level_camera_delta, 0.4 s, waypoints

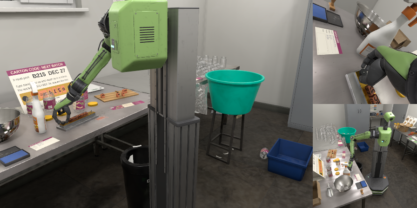R -520 565 1333, -3 100 3, -99 -2 -13, 24, tips 15 27 124, 24 66 125, 6 66 125, -10 43 56. Base. Camera 614, 0 33 94, 100 1 0

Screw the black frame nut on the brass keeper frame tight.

R502501500514432512499t500501501i500500500m500499500r500498503 B500500500
